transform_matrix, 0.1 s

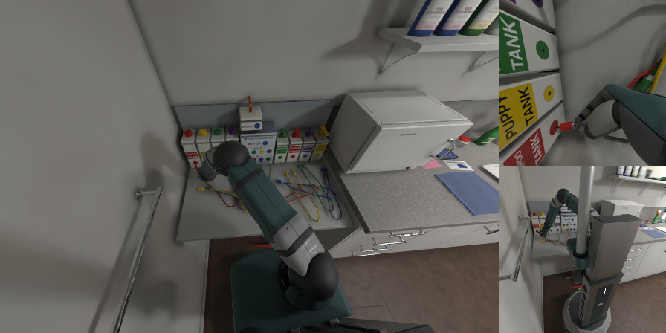R 683 353 902, 78 59 -21, -9 -23 -97, 0, tips 14 38 125, 17 52 126, 6 44 68. Base. Head -10 49. Camera 17 160 1661, 64 -11 -76, -17 -99 0
matrix: 0.621 -0.086 0.779 0.683 -0.773 -0.232 0.591 0.353 0.130 -0.969 -0.210 0.902; gripper: 0.000; thumb: 0.014 0.038 0.125; index: 0.017 0.052 0.126; middle: 0.006 0.044 0.068
base: 0.000 0.000 0.000
head: -0.169 0.861

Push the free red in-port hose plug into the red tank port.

matrix: 0.621 -0.086 0.779 0.684 -0.773 -0.231 0.591 0.353 0.129 -0.969 -0.210 0.903; thumb: 0.016 0.045 0.122; index: 0.017 0.044 0.123; middle: 0.006 0.044 0.069
head: -0.171 0.861
